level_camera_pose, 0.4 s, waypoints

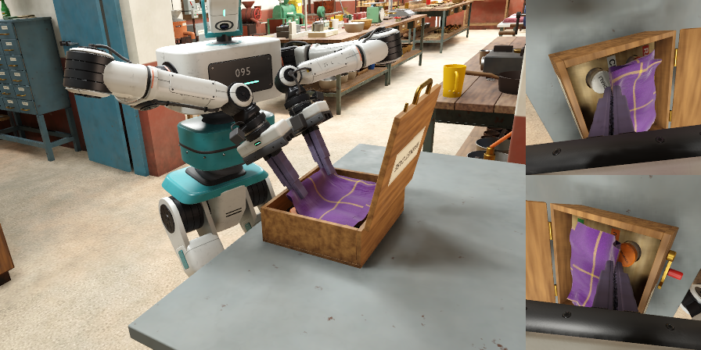R 57 433 927, 51 85 -15, -72 51 46, 3. L 138 433 1051, 34 85 -41, 72 -51 -47, 3. Base. Camera 538, -2 38 92, 100 6 0
R514608482551585485428551546003 L534608513534585459572449453003 B500500500

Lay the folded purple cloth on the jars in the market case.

R513610483552584485429552546031 L533610514535584459571448453031
